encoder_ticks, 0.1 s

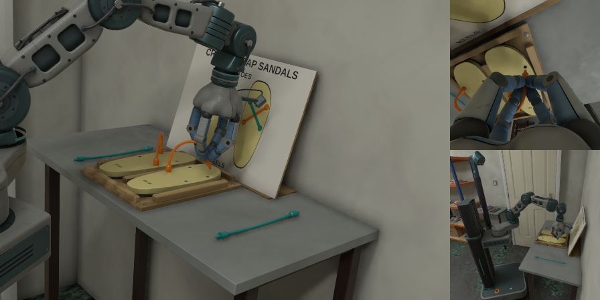R joints -21 66 42 68 -18 77 161, 561 -231 91, -3 13 -99, -99 15 5, 5, tips 0 -12 158, 12 0 158, 0 13 157, -13 0 158. Torso joints 529. Base. Camera -614 -606 490, 92 26 -30, 30 -95 10
1807,2804,2525,2817,1845,2920,3875,5,0,-12,158,12,0,158,0,13,157,-13,0,158,529,0,0,2048

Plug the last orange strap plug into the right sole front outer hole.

1803,2809,2535,2821,1856,2907,3864,0,0,-7,156,6,0,155,0,9,155,-7,0,155,529,0,0,2048
